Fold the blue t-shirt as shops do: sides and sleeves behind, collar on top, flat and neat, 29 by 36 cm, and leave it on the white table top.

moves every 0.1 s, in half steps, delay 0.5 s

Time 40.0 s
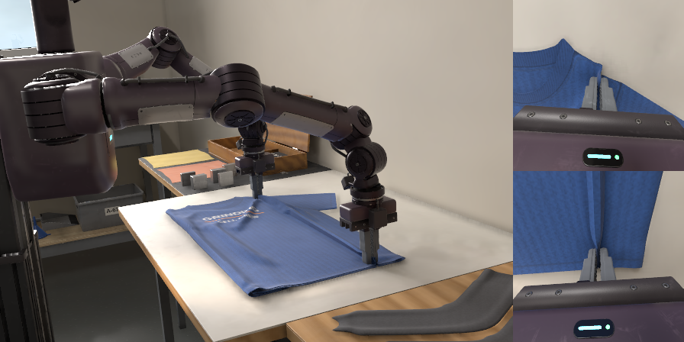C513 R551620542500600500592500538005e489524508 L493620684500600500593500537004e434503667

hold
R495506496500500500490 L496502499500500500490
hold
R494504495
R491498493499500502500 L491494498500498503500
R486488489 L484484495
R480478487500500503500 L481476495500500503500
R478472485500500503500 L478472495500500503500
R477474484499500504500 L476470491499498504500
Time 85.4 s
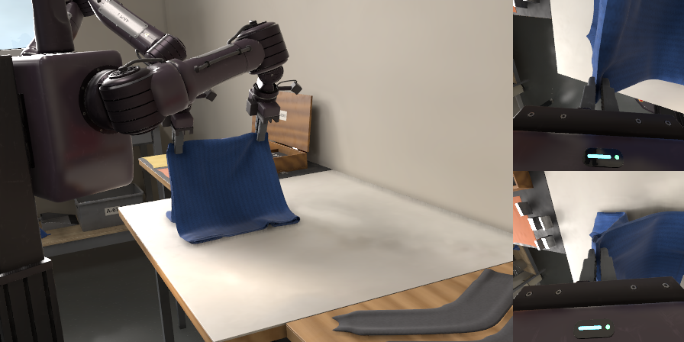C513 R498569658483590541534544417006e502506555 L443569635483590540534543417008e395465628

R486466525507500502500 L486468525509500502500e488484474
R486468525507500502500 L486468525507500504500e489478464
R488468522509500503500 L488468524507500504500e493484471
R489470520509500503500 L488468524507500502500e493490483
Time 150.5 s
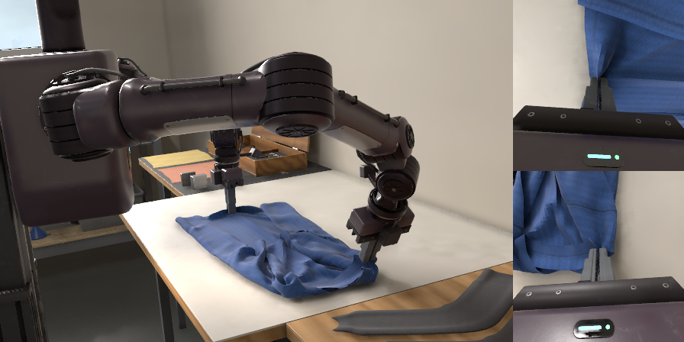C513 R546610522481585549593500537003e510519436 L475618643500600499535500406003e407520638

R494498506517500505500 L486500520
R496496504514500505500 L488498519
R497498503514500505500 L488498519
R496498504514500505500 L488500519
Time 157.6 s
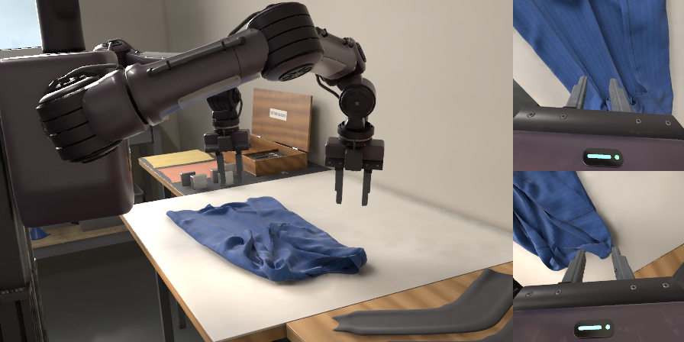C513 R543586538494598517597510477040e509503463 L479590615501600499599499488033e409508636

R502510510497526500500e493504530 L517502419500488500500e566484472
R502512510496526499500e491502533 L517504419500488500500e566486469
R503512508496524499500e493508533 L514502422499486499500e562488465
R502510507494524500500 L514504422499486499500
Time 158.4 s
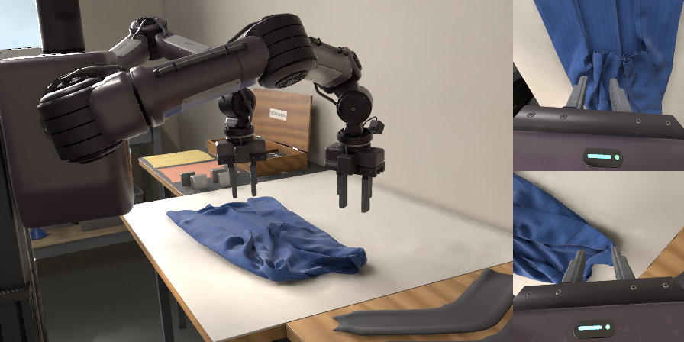C513 R545591543498600510579508439040e507506475 L487591580500600501599500511033e436496626

R499510504497522500500 L510508432499490499500
R499508504497520500500 L509510436500490500500
R499510501497518500500 L508512438500490500500e545504448
R499510501497518500500 L508512440500492500500
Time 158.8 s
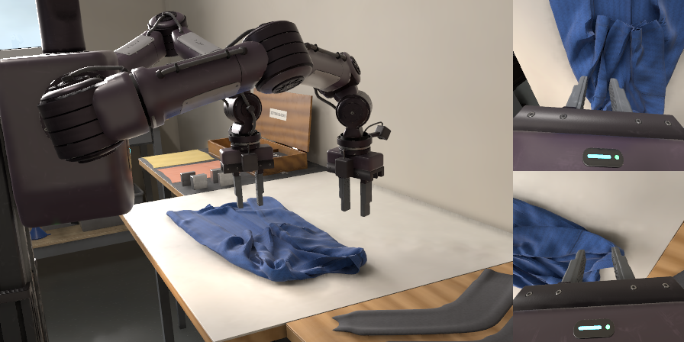C513 R546594546499600507566506425040e506508480 L491592564499600500598501521033e449495618

R499508501497516500500 L508510443500492500500
R497508503496516499500 L505510449499492499500
R496508501497514500500 L505510455500492497500
R496504501499510499500 L502506466
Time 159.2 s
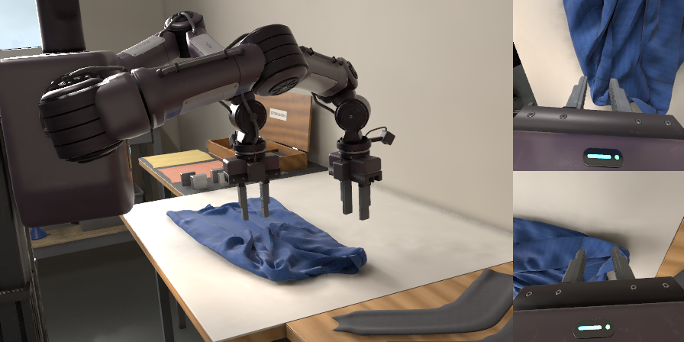C513 R546596547499600504553503415040e504510485 L493594549499600500596500529033e460496608

R497500497 L500502483500498500500
hold
hold
hold
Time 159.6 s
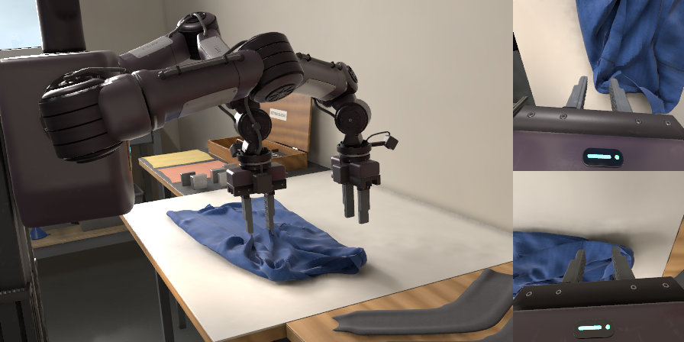C513 R546599548500600501541501409040e502512489 L495597537499600500594501535033e468498599

hold
hold
R497500492 L499500501
hold
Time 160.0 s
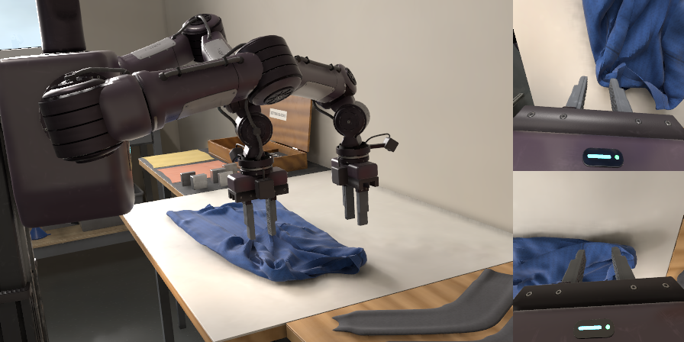C513 R546600549500600500537500407040e502513490 L496598532500600500593500537033e470499595

hold
hold
R497498497500492500500
R497498494500484500500 L497500500
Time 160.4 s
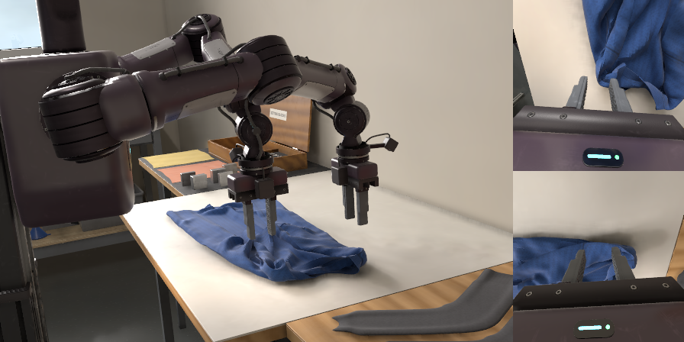C513 R546600549500600500537500407040e502513490 L496598533500600500593500537033e470499595

R497498494500478500500
R497500494500476500500 L497500500
R497500494500476500500
R497500494500476500500 L497500500
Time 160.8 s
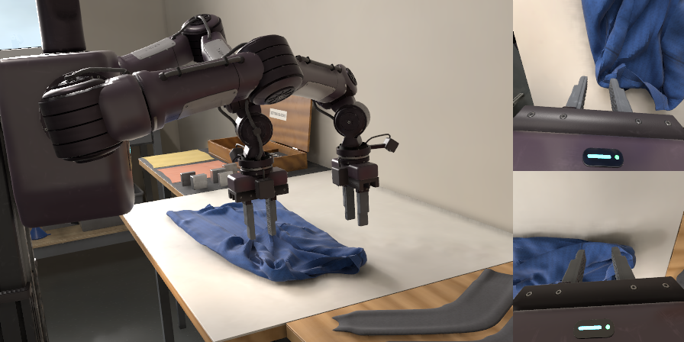C513 R546600548500600500538500407040e503513489 L496598533500600500593500537033e470499595

R497500494500474500500 L497502500
R497502494500472500500 L497502503
R496502493500470500500 L499502501
R496502493500468500500 L497502500
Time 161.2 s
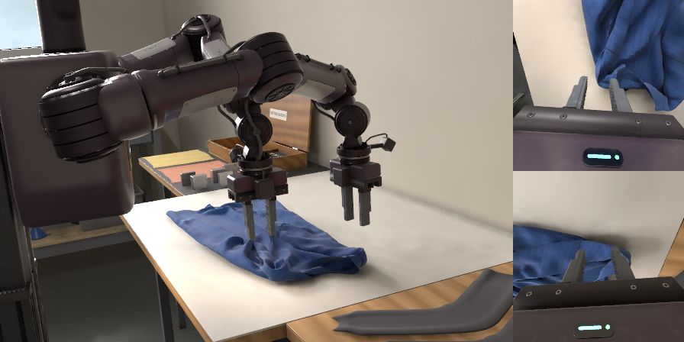C513 R546600547500600500553500415040e503512489 L495599533500600500593500537033e470499596

R498502493500468500500 L497504500
R498502493500468500500 L497506500
R496504496500466500500 L497506500
R497506494500464500500 L497506500
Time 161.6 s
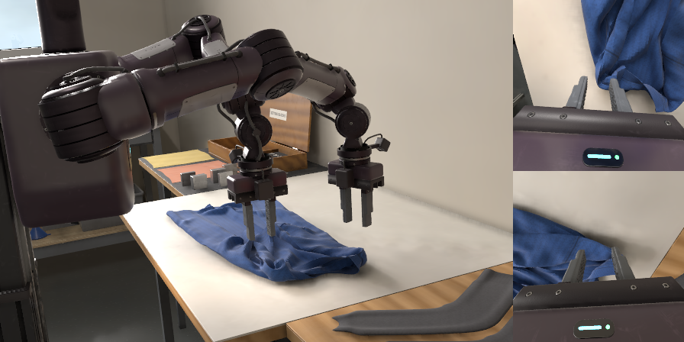C513 R546600547500600500569500428040e503511488 L495599534500600500593500537033e470499596

R497506494500464500500 L497506500
R496506493500466500500 L497506500
R496506496500464500500e500508503 L499508501
R498506493500464500500 L497510503
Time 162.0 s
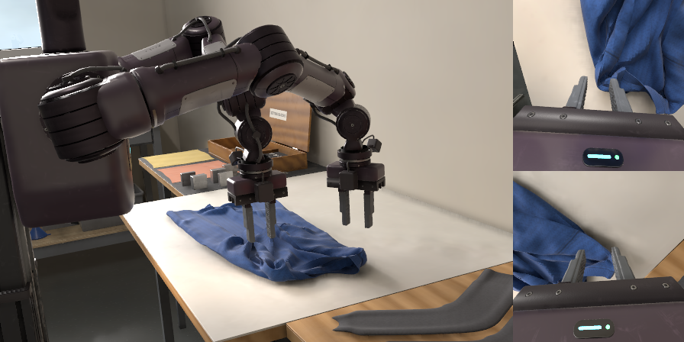C513 R546601546500600500585500447040e503510488 L495600534500600500593500537033e470500596

R497508494500466500500e501512501 L499510501
R497506494500466500500e503514500 L497510500
R497508494500464500500 L497510500
R497510494500464500500 L497510500
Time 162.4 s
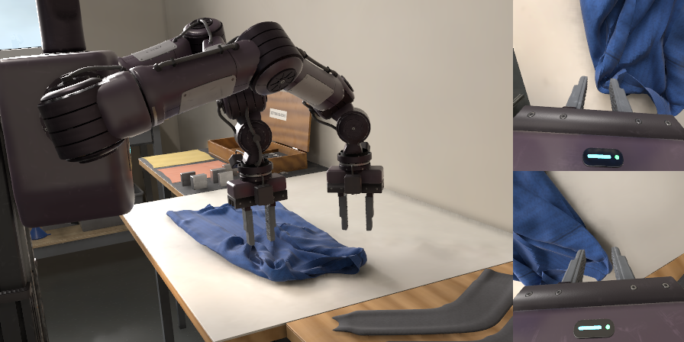C513 R546603545500600500596500473040e502508488 L495602535500600500593500537033e470501596

R496510496500466500500 L497510500
R496508496500468500500e501514501 L497510500
R496508496500468500500e503516500 L497510500
R497510494500470500500e503516500 L499512501
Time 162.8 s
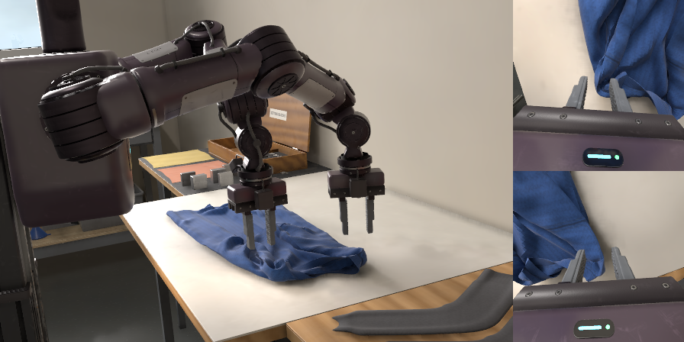C513 R546605545500600500600500500040e503510487 L495605535500600500593500537033e471502597

R499512496500482500500e501520504 L499514501
R499516496500494500500 L497516500
R496518496 L497518500
R496520496 L497520500
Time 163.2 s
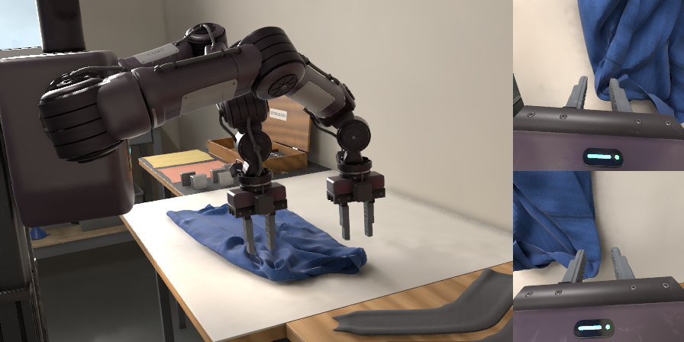C513 R546607544500600500597500526040e503510487 L495607535500600500593500537033e471504597

R496522496 L497520500e506508491
R497522497 L500522500
R497520497 L500520500
R497518497 L497516500
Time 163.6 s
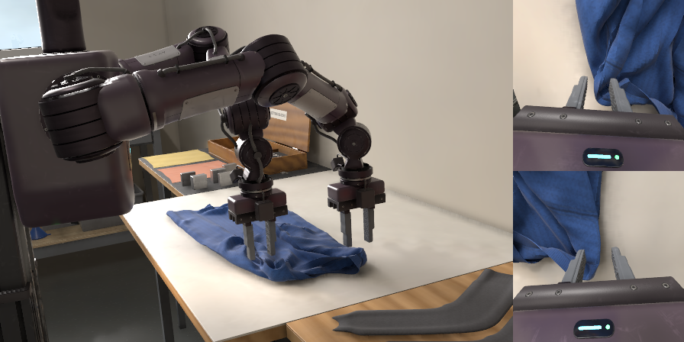C513 R546611543500600500593501537040e504513486 L495611536500600500593500537033e472506597

L499508499
hold
R497498497
hold
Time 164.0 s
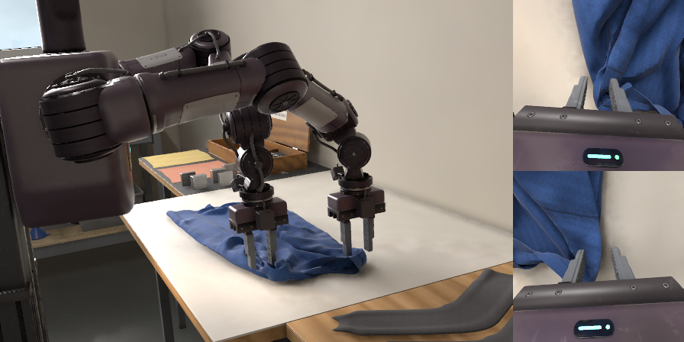C513 R546616543500600500593501537040e504516487 L495616536500600500593500537033e473508596

hold
R497498497500500500496 L499500499500500500496
hold
hold
R497498497501500499496
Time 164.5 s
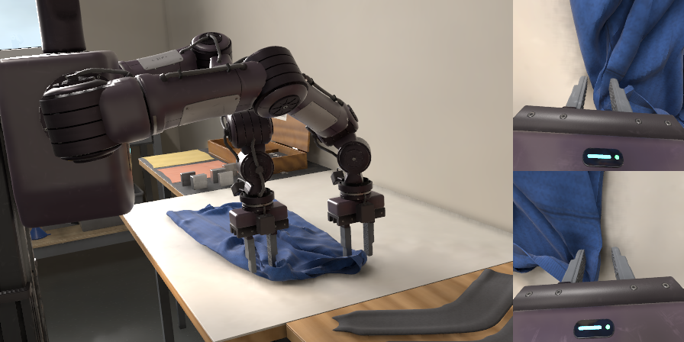C513 R546618543500600499593501537040e504518487 L495617536500600500593500537033e473509595

R499500499501500499496 L497500500500500500496
R499500499500500500496 L499498499500500500496
R497498497500500500496 L499498499500500500496
R497498497500500500496 L499498499500502500496
R497498497500500500496 L497500497500500500496
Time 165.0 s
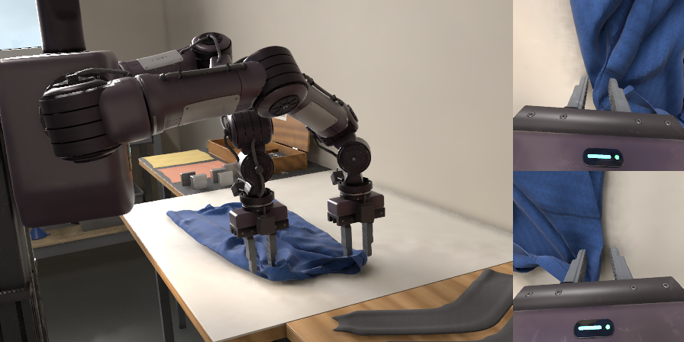C513 R546618543500600499593501537033e504518487 L495617536500600500593500537029e473509595

R496498499500500500496 L499500499500500500496
R497498497500500500496 L497498500500500500496
R497498497500500500496 L497498500500500500496
R497498497500500500496 L499498499500500500496
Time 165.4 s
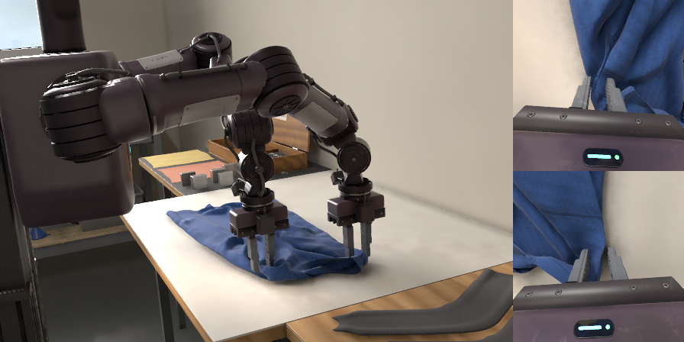C513 R546618543500600500593500537025e504518487 L495617536500600500593500537021e473509595

R499498499500500500496 L499500499500500500496
R499500499500500500496 L499500499501500499497
R497500497500500500496
L499498499500500500497
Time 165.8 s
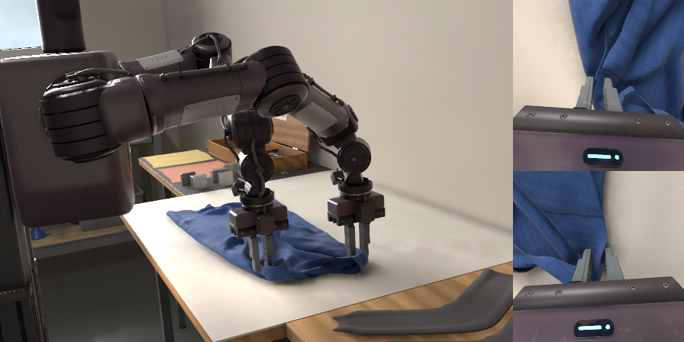C513 R546618543500600500593500537017e504518487 L495617536500600500593500537014e473509596

R497498497501500499497
hold
R497498497500500500497
hold
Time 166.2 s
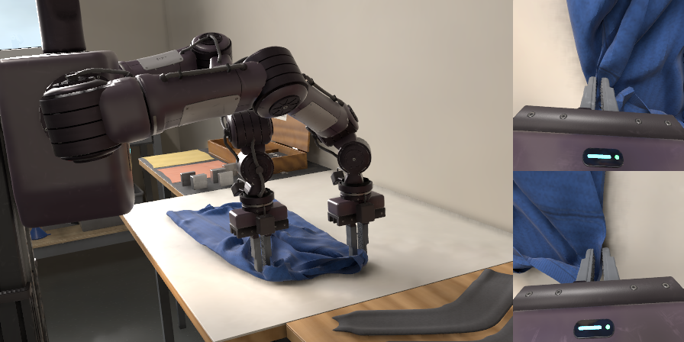C513 R546618543499600500593501537008e504518487 L495617536500600500593500537007e473509595

L497500497500500500505
R499498499500500500505
hold
hold
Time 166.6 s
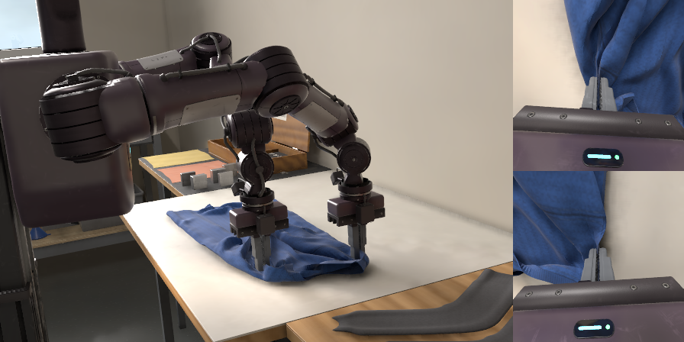C513 R546618543500600500593500537002e504518486 L495617536500600500593500537004e473509595

hold
hold
hold
hold
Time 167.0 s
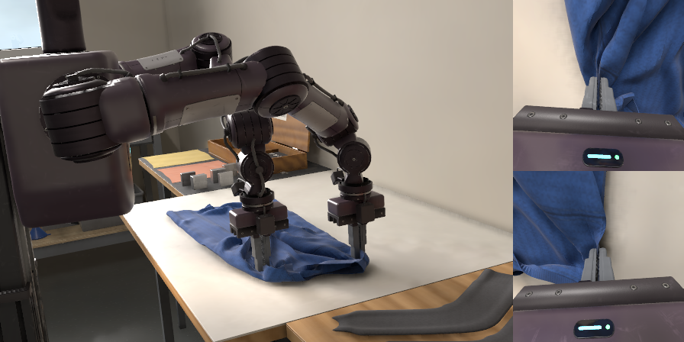C513 R546617543500600500593500537002e504518487 L495617536500600500593500537004e473509595

hold
R499492496500506500490 L497492497500494500490
R501486493500512500500 L497486492500488500500
R504482493500516500500 L497482489500486500500
R503480494500516500500 L496480487500486500500
R504480493500518500500 L497478486500484500500
R504480490500520500500 L497478486501482499500
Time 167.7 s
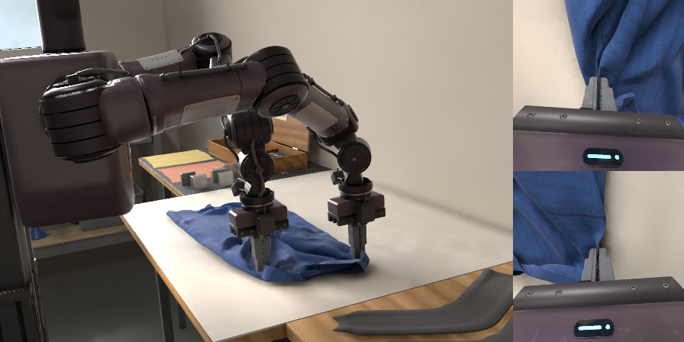C513 R546618543500600500593500537002e504518487 L495617536500600500593500537004e473509595

R506480491500520500500 L496478485501480499500
R506478491500522500500 L496478482500480500500
R507480490500524500500 L496478482500480500500
R507482490500524500500 L494482480500478500500
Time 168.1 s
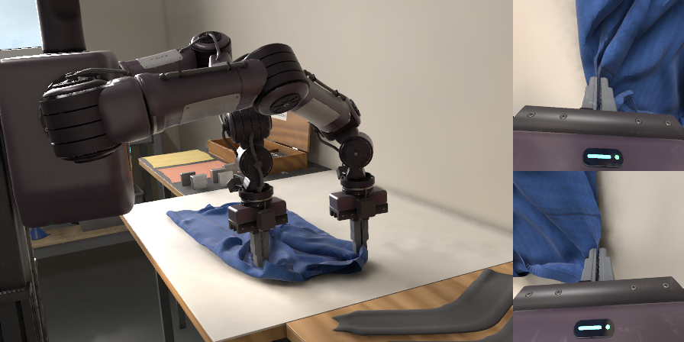C513 R547614542500600500596500527002e505516486 L494614534500600500589501546004e473508595

R507486490499524499500 L494484477500478500500e505496486
R508488489499524499500 L495488476500476500500e507496482
R508492489500524500500 L495492476500476500500
R508496489500524500500 L494496475500478500500
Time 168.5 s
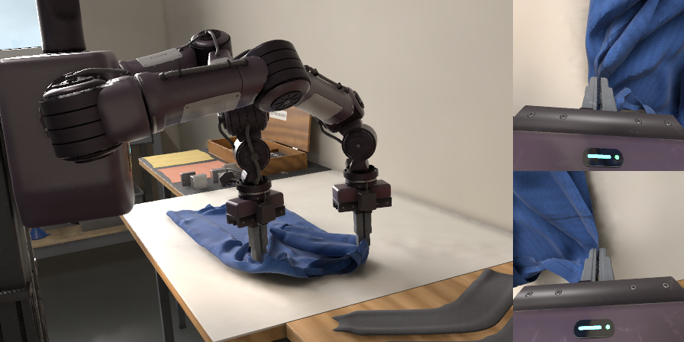C513 R549610541500600500599500511002e505515484 L494609531500600500581500558004e473507594

R508498489501522499500 L494498475500478500500
R508498489501522499500 L493498473500478500500
R508498486500522500500 L491498472500480500500
R508498486500522500500 L491500472500480500500
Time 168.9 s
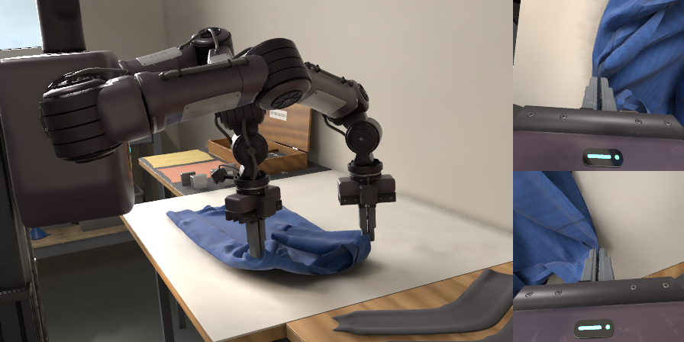C513 R551607539500600499600500493002e505515484 L493606527500600500570500571004e475506591

R507500487500520500500 L494500472500480500500
R508500489500520500500 L494500472500480500500
R508498489500520500500 L491502472500482500500
R506498489500518500500 L491502472499482499500
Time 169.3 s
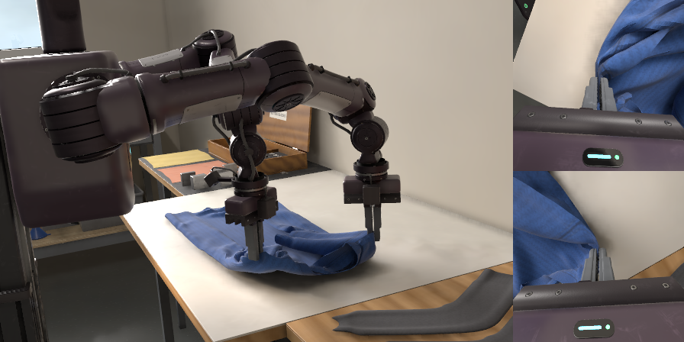C513 R554607537500600500597500476002e506516482 L492605521500600500557500582004e476508587

R507500487500518500500 L493500473499482499500
R507500487500516500500 L493500473500484500500
R506500489499516499500 L494502475500486500500
R505500489499514499500 L493504476500486500500
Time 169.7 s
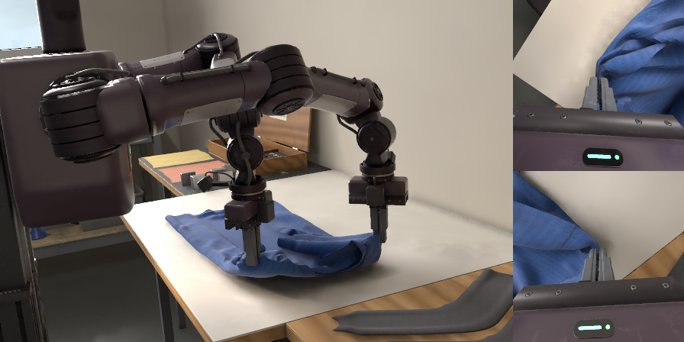C513 R556607535500600500592500461002e506517482 L491606515500600500544500590004e478510582

R504500490500512500500 L493504479500486500500
R503500491500512500500 L496502482500488500500
L497500489
hold
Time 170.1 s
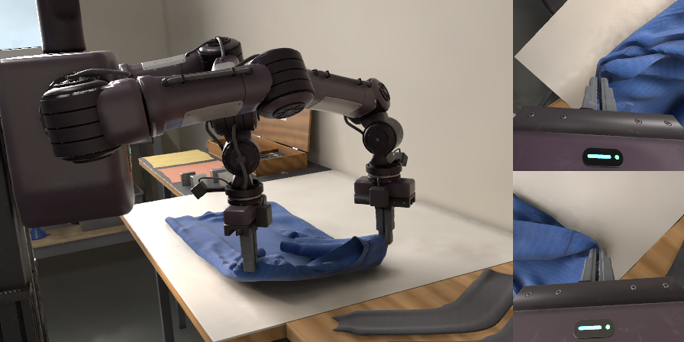C513 R559607532500600500586500449002e506518482 L489606509500600500532500595004e480512577

hold
hold
R496498499501502499500
hold
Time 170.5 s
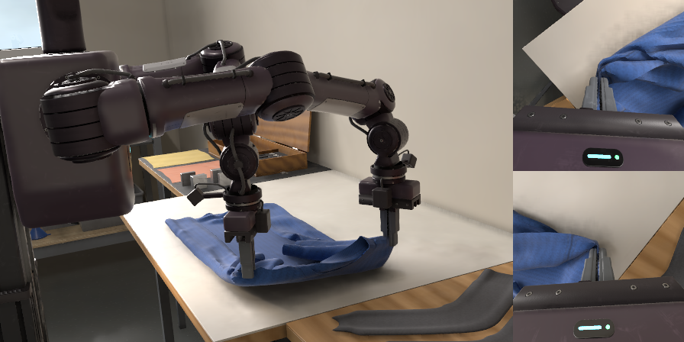C513 R560607531500600499580500440002e506519482 L489607504500600500523500597004e481514573

R497498497500500500500
hold
hold
hold
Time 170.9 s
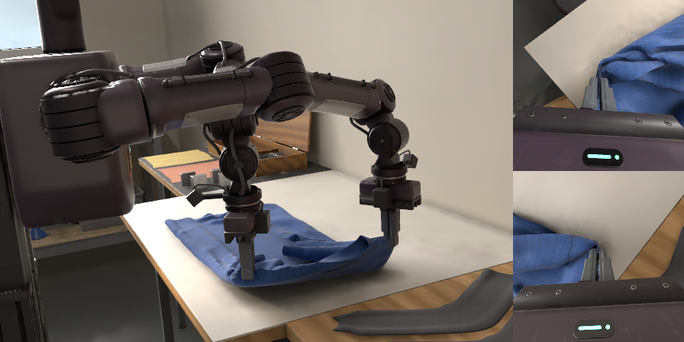C513 R560607530500600499580500440002e506519482 L489607504500600500522500597004e481514572

hold
hold
hold
hold
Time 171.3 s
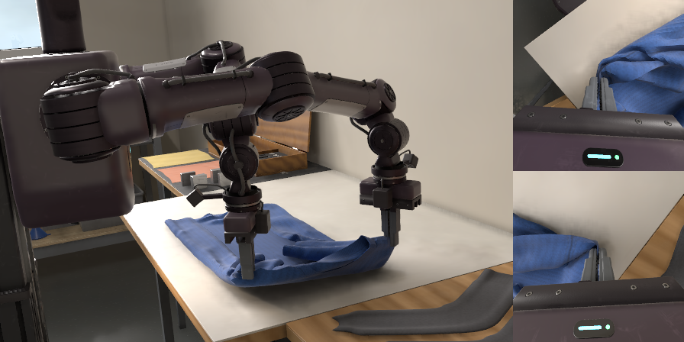C513 R561607530500600500580500440002e506519482 L489607504500600500522500597004e481514572

R496500499506500503500 Le499488496
R497500497511500503500 L497500500501500501500
R497502494516498504500 L496500499504502501500e500484489
R496500496517498505500 Le498480484
R496500499518498507500 L499500499503502500500
R496500499518498507500 L497500500503502503500
R497500497521498507500 L499500501503502503500
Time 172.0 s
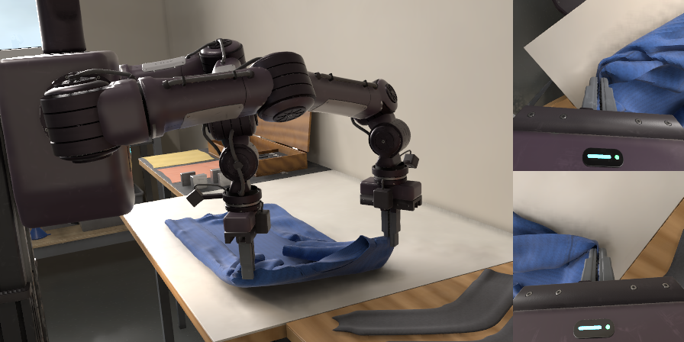C513 R561607531499600502580502440002e507520481 L489607504500600500522500597004e481513572

R497502497521498507500 L497500500504502501500
R497502497523498508500 L496500499504502501500
R497498497523498508500 L497500500504502501500
R497500497523498508500 L497500500504504501500
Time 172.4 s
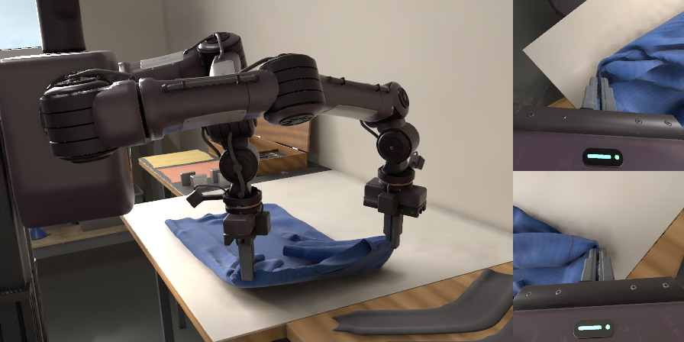C513 R561608530495599513580512442002e510520472 L488608504499600503524497597004e481510569

R497500500523498508500 L497500500504504501500
R497500500523498508500 L496500501504502501500
R497500497521496507500 L496500501504502501500
R497498497521498507500 L497502500504502501500
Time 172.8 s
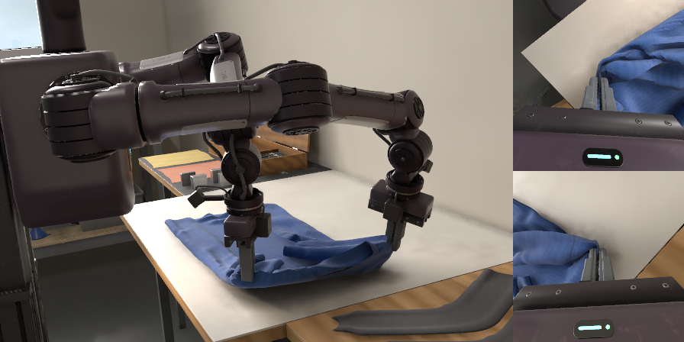C513 R561608529489594531580527447002e511522463 L488608504497600506526495596004e481510566

R496498499521498507500 L499500501504502501500
R497498497518498507500 L497500503503502503500
R496498499517498505500 L496500501503502503500
R497498500516498504500 L496500501503502500500
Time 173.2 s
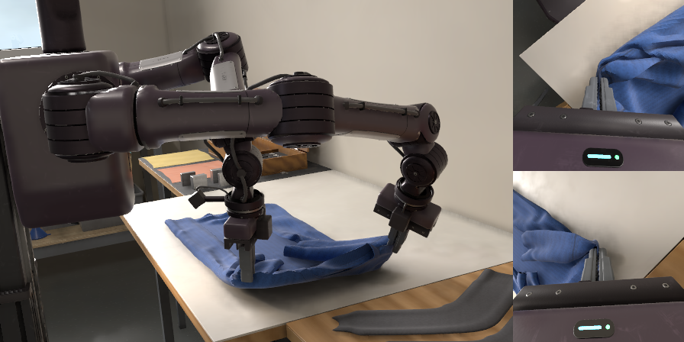C513 R561609529482587546579540454002e512526456 L488608503496599510529492596004e481510564

R497498497513498504500 L497500500503502500500
hold
hold
hold
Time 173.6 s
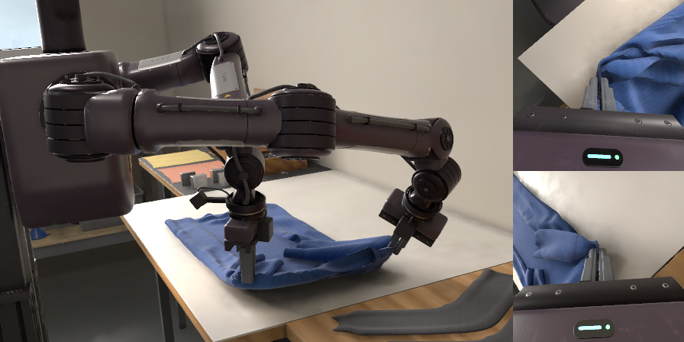C513 R561609528477578558578550462002e512530452 L488609503495599512530490595004e481510561

hold
hold
R494498503
R494498506 L497498503
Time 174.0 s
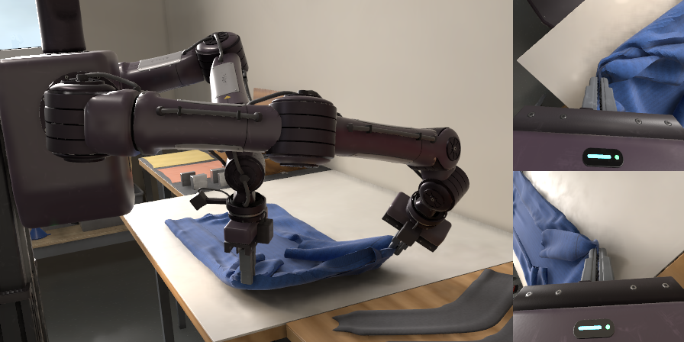C513 R561609528475573563577555467002e511532451 L488609503494599514532488594004e481510560

hold
hold
R494498500
hold
hold
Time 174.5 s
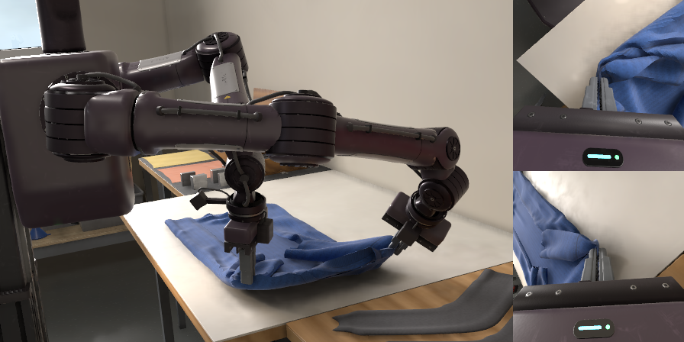C513 R561609528475573563577555467002e511532451 L488609503494599514532489594004e481510560

hold
R496498501500500500537 L496498501500500500536
hold
hold
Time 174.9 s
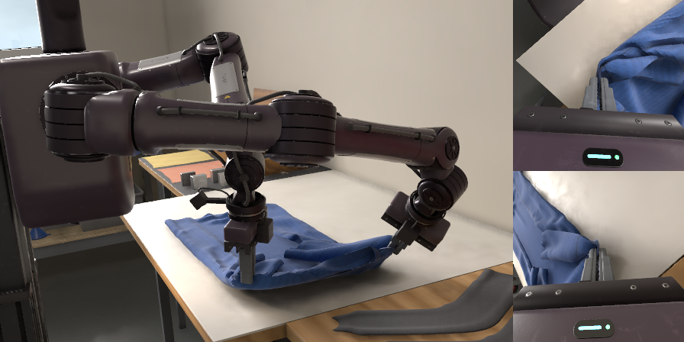C513 R561609529475573563577555467002e511532451 L488609504494599514532489594004e481510560

hold
hold
hold
hold
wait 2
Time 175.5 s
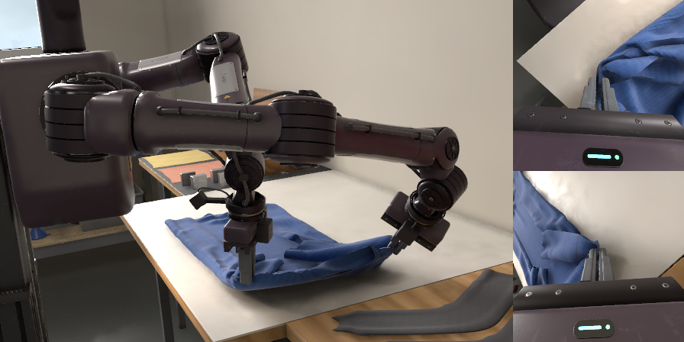C513 R561609529475573563577555467007e511532451 L488609504494599514532489594015e481510560

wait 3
R497490497 L499490501499502499500
R496470490497496494500 L500470503496506499500e494474509
R496456485496492490500 L499452504496510499500e489452511
R496450482493492490500 L499446504496510499500e487452516
R494456483493492490500 L499452507494510500500e489464520
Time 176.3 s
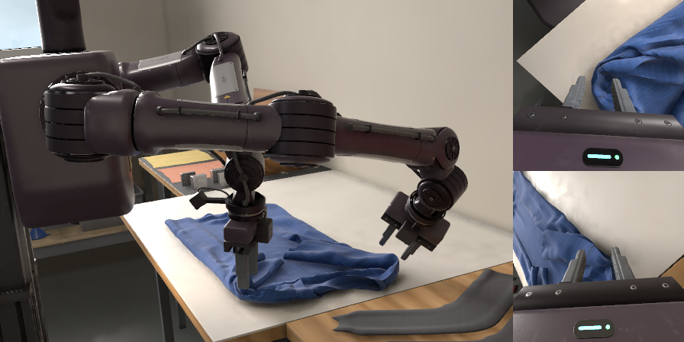C513 R561609529475573563577555467039e511532451 L488609504494599514532489594040e481510560

R493464490493490490500 L500464511494512500500e490474524
R490472496493490490500 L503472517497514500500
R489474497494490492500 L502476524497514500500
R486476495496490493500 L502478533497514500500
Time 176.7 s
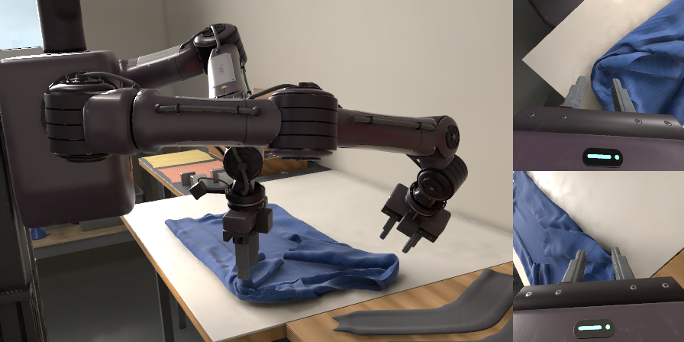C513 R561604527476575561580551469039e512528448 L488603504496599512535490593040e480504562

R484478496496490493500 L501478542497514500500
R486480497494490492500 L499478552497514500500
R484480499496490490500 L499480564497514500500
R483482500496488490500 L498482574496516499500e471482570
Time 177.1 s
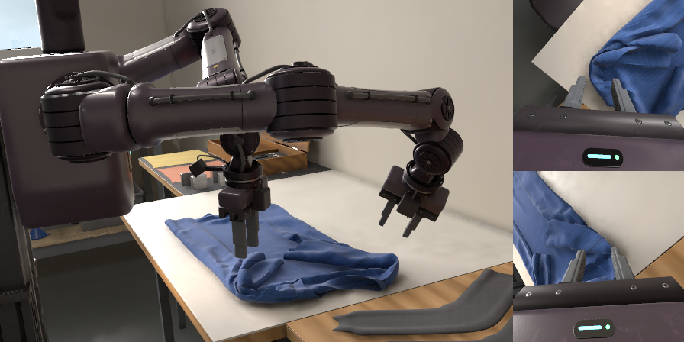C513 R560595524478580556586543472039e511522445 L489595506497600509544493590040e477497567

R484482499494488492500 L498482579496516499500
R482484499494488492500 L498484585497516500500
R482484499496488490500 L498486593497518500500
R483486497496488490500 L496486596497518500500
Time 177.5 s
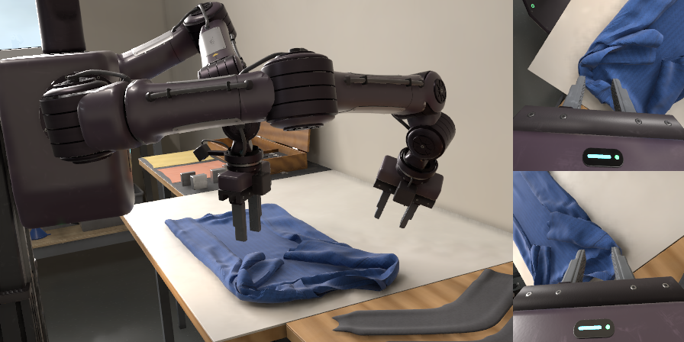C513 R558591523478583552589538476039e511517444 L490590513498600507552495585040e474494577

R483486497493488490500 L494488598499516499500e439494574
R482486499493488490500 L494492595499518499500e436498569
R482486499496488490500 L494492592497518500500e436506563
R482488499496488490500 L494494589497516500500e437510556
